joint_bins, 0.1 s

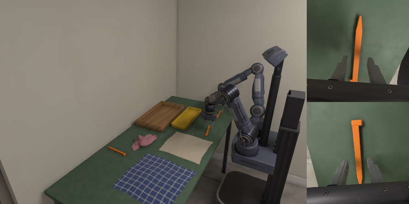R joints 2 12 5 116 -25 56 -77, 379 -237 45, 0 0 -100, 100 9 0, 38. L joints -9 23 22 115 -30 59 -30, 366 89 46, 0 0 -100, -98 -20 0, 38. Torso joints 381. Base. Camera -96 1551 922, 51 -76 -40, -84 -54 -4

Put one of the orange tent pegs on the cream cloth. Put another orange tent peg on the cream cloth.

129 130 127 130 127 124 129 88 128 131 127 129 126 125 129 89 128 128 128 128
